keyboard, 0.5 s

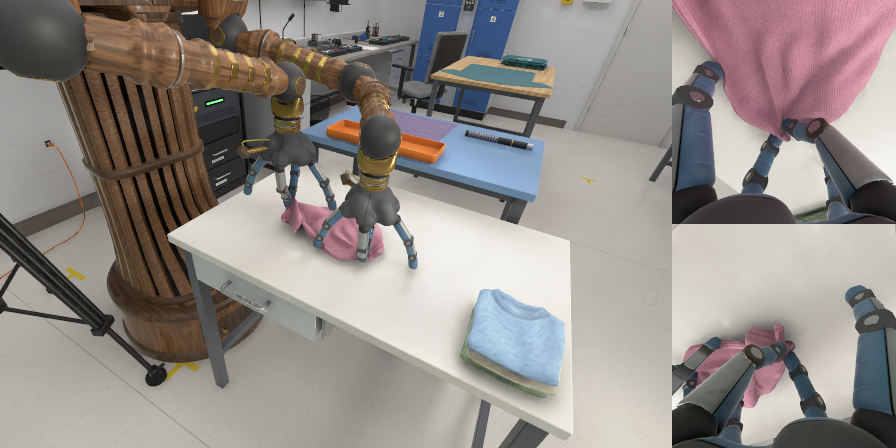R -94 454 769, 0 100 0, 24 0 97, 0, tips 0 -8 180, 115 0 177, 0 11 180, -116 0 177. L 99 511 627, 0 100 -1, 27 1 96, 0, tips 0 9 179, 115 0 177, 0 -10 180, -115 0 177. Base. Camera 1231, 4 57 82, 100 -6 0

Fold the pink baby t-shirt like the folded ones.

R> d2 r12 s1 L> d7 r29 s2
